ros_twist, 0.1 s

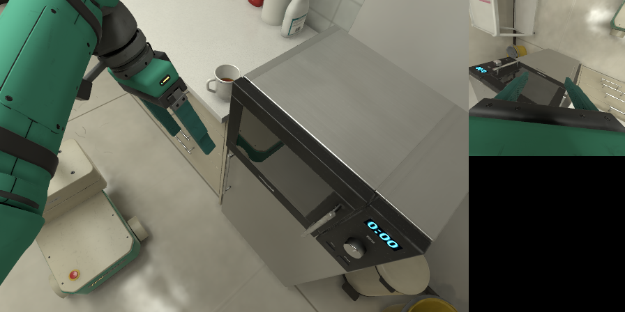R 302 427 1141, 37 24 -90, -91 -12 -41, 97. Camera 548 283 1556, -33 38 -86, 65 75 9

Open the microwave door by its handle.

twist: {linear: {x: 0.082, y: 0.018, z: -0.051}, angular: {x: -0.18, y: -0.29, z: 0.58}}
gripper: {position: 0.097}
